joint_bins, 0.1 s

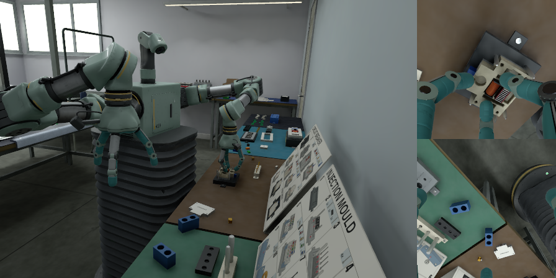R joints 155 86 -127 114 -136 150 30, 314 -478 241, 0 0 -100, -49 87 0, 142, tips 0 -82 147, 71 41 147, -71 41 147. L joints 104 26 -111 126 -117 86 -35, 383 85 64, 5 1 -100, -34 -94 -3, 36, tips 0 26 147, 22 -13 147, -23 -13 147. Torso joints 316. Base. Camera 763 -942 485, -41 87 -26, 90 44 4

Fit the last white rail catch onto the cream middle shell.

128 128 128 128 128 128 128 255 128 128 128 128 128 128 128 128 128 128 132 130 126 129 131 140 64 128 128 128 128 128 128 128 128 128 128 128 128 128
